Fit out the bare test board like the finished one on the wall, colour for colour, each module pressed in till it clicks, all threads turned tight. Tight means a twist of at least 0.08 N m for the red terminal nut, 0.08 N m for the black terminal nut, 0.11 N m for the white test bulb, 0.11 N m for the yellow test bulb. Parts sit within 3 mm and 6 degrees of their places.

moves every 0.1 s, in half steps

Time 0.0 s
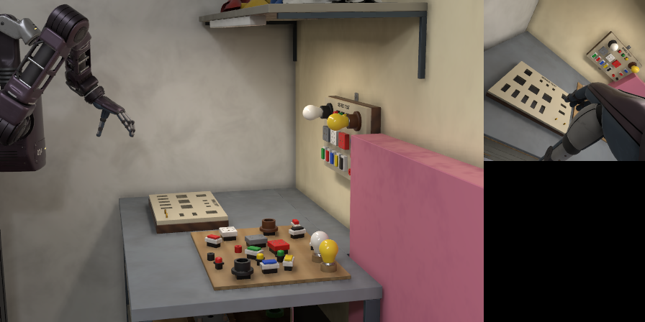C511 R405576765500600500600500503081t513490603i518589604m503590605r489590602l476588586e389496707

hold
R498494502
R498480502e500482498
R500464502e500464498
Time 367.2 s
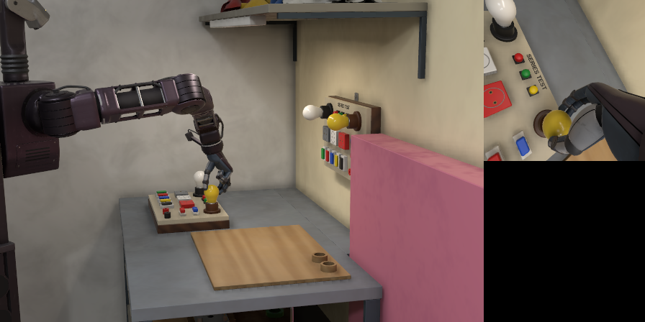C511 R478616750468593481579537548036t511515604i520564605m505564605r492534548l482534544e468541682

R503508490500616500500
R501508490500616500500
R499508490498618500500e479496539
R497508490498618500500r500501499l500501499e474492548
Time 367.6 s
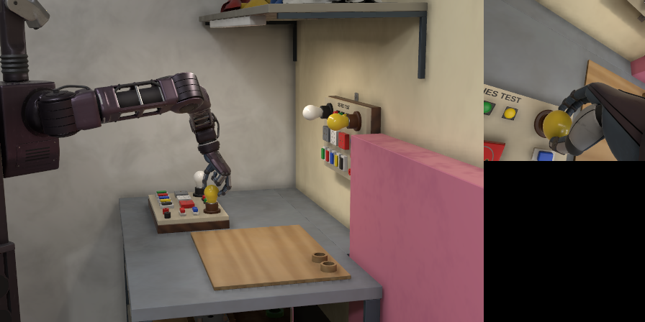C511 R479616750464593511589538474036t509515604i520564605m505564605r491534548l482534543e467540686

R495508491498610500500e474492544
R497508492500570500500t509518496e484504530
R497506494500528500500e490504517
R499506496498506500500t513518497m499490498r500501500
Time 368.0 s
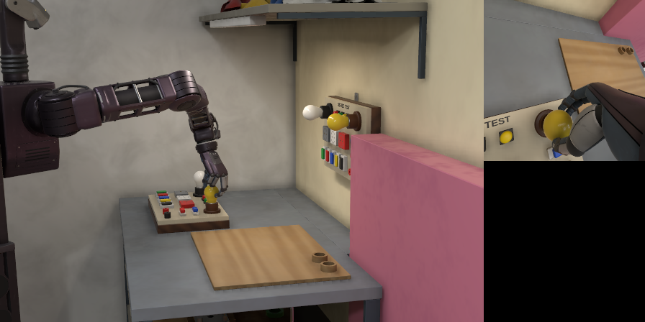C511 R478616749472593525571538441036t506516604i520564605m505564605r492535547l482535543e465539689

R500506498
Rt514518497
Rt511514498i499495499m500493498
R500504498t503505500i499498500m500498500
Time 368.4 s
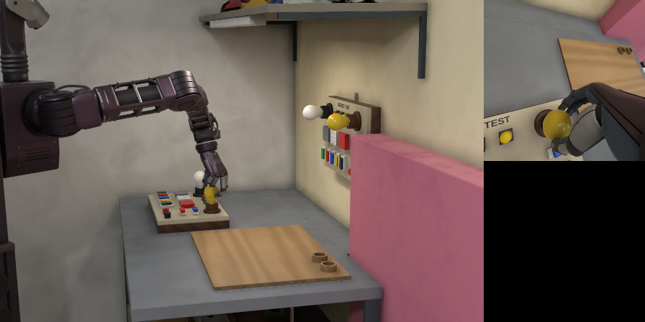C511 R478616749472593525571537440036t507515604i521564605m505564605r492536547l482535542e464539689

R500500498498500500500t499499500i500501500m500501500
R500490500495492495500t499497500i500503500m500503500
R498478500492480489500t500495500i500505500m500505500
R496466499491470481500t504483500i500516500m500517499r500498502l500499503
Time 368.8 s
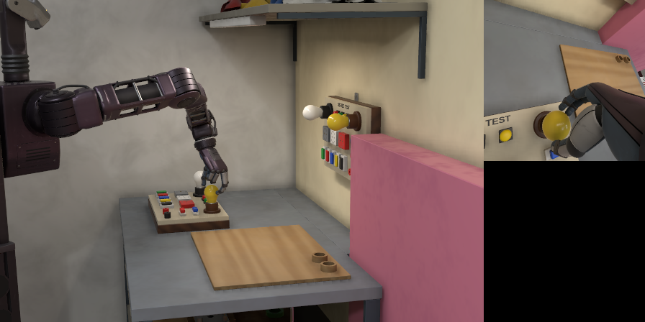C511 R478613750475595519578531446045t506511604i521569605m505569605r492536547l482535543e464537690

R495458497489462477500t505485501m500515500r500498505l500499502
R495454497487460476500t505490501i499509500m500509500r500499504l501498505
R493452493487458476500t503497500r500500503l500499502e478452515
R481452480489460475500e480444503
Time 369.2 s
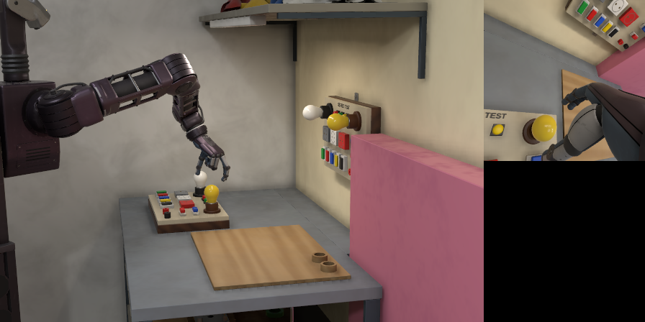C511 R477604749489599505594512469071t511498605i520581606m505581605r492534552l482533547e462529690

R471452468491462477500t501500500r500500502l500500501e483440490
R469460462496468482500
R473472465496478488500t501500500r500500502
R485486480499490494500r500500502l500500501
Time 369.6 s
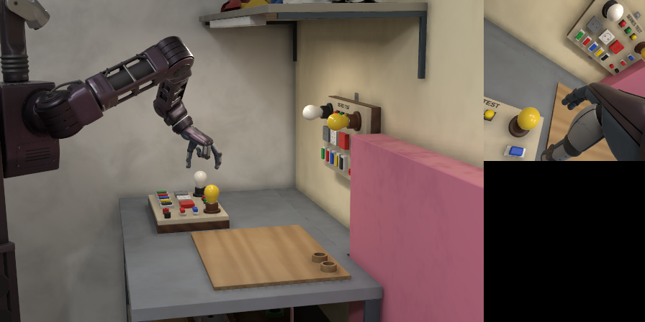C511 R472596742500600501599500489071t512498605i520581606m505581605r492534554l482533548e460518685

R495496491l500500501
Rl500500501
Rr500500501l500500501
hold
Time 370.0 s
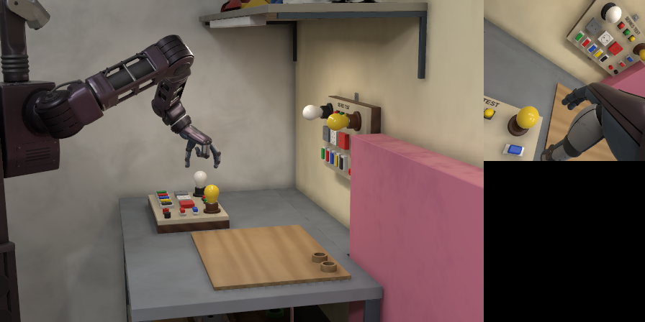C511 R471596742500600501599500489071t512498605i520581606m505581605r492534555l482533549e460517684

Rl501500501
hold
hold
hold
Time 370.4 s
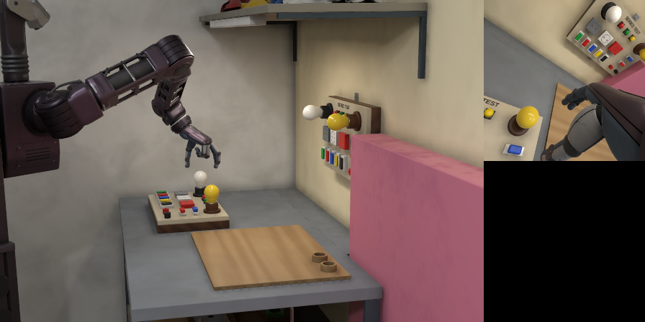C511 R471596742500600501599500489071t512498605i520581606m505581605r492534556l482533550e460517684

hold
hold
hold
hold
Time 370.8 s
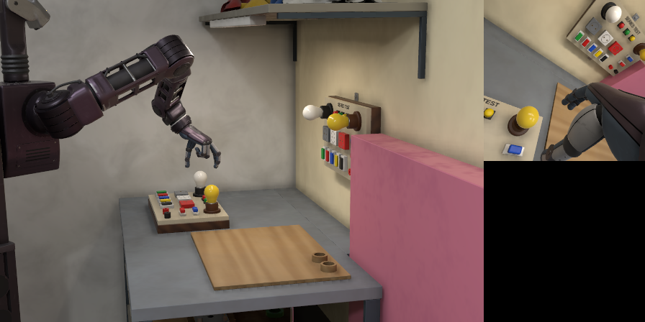C511 R471596742500600501599500489071t512498605i520581606m505581605r492534556l482533550e460517684

done
